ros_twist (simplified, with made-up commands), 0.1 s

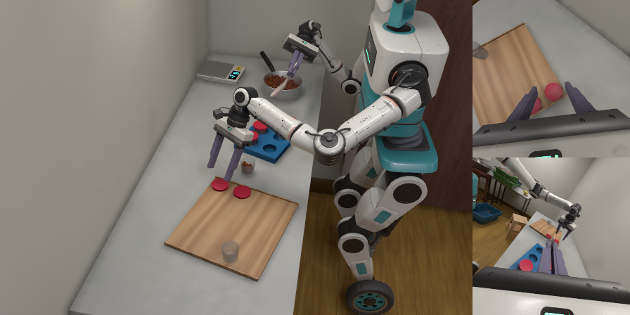R 395 -82 224, 23 94 -24, 91 -12 40, 3. L 612 328 78, 28 31 -91, 74 -67 0, 73. Base. Camera 453 1499 1091, 7 -77 -63, -100 -10 1

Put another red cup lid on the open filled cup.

right_twist: {linear: {x: 0.000, y: 0.000, z: 0.000}, angular: {x: 0.00, y: 0.00, z: 0.00}}
right_gripper: {position: 0.000}
left_twist: {linear: {x: 0.005, y: -0.007, z: -0.109}, angular: {x: 0.00, y: 0.00, z: 0.00}}
left_gripper: {position: 0.073}
cmd_vel: {linear: {x: 0.000, y: 0.000}, angular: {z: 0.00}}
